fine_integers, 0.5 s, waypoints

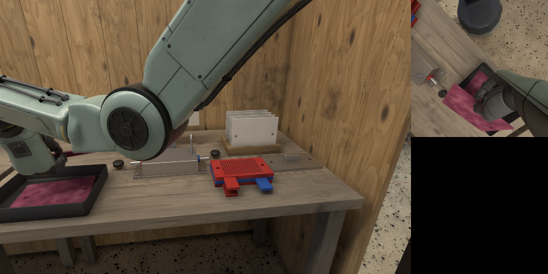R 745 -112 985, 50 -76 -41, -31 28 -91, 0, tips 21 50 147, 30 67 149, 6 68 147, -16 67 145. Base. Camera 158 280 1261, 32 -87 -37, -94 -35 0
74469,-11225,98501,-8182,22985,-15392,0,2084,5044,14741,2966,6724,14949,566,6784,14729,-1589,6687,14497,0,0,0

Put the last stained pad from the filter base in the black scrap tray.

76664,-8501,95101,-8206,22945,-15203,0,2372,8096,13209,2657,4701,13989,577,6300,14471,-1596,6264,14312,-25,1,-10
